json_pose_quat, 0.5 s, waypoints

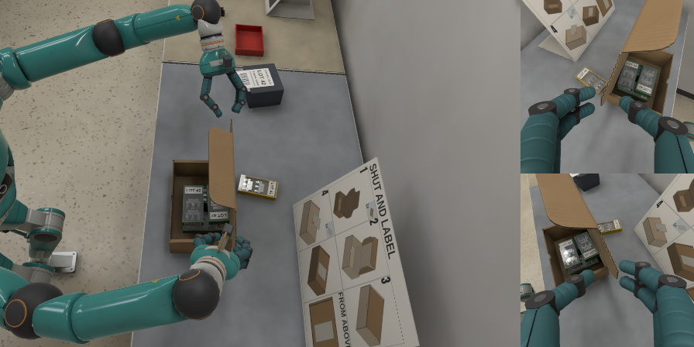R 709 -217 229, 24 66 -71, 94 -35 0, 30, tips 0 -25 145, 12 23 147, -12 23 147. L 706 147 221, 27 -65 -71, -92 -39 1, 30, tips 0 24 146, 12 -23 147, -12 -23 146. Base. Camera 658 -546 1045, 13 52 -85, 99 -3 13
{"right": {"position": [0.709, -0.217, 0.229], "rotation": [0.217, -0.761, -0.527, -0.310], "gripper": 0.030, "thumb": [0.000, -0.025, 0.145], "index": [0.012, 0.023, 0.147], "middle": [-0.012, 0.023, 0.147]}, "left": {"position": [0.706, 0.147, 0.221], "rotation": [0.214, 0.772, -0.510, 0.314], "gripper": 0.030, "thumb": [0.000, 0.024, 0.146], "index": [0.012, -0.023, 0.147], "middle": [-0.012, -0.023, 0.146]}, "base": [0.000, 0.000, 0.000]}

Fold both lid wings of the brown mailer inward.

{"right": {"position": [0.728, -0.183, 0.194], "rotation": [0.220, -0.755, -0.535, -0.308], "gripper": 0.014, "thumb": [0.000, -0.016, 0.145], "index": [0.012, 0.014, 0.147], "middle": [-0.012, 0.014, 0.147]}, "left": {"position": [0.717, 0.114, 0.190], "rotation": [0.208, 0.775, -0.503, 0.321], "gripper": 0.013, "thumb": [0.000, 0.015, 0.146], "index": [0.012, -0.012, 0.147], "middle": [-0.012, -0.015, 0.146]}}
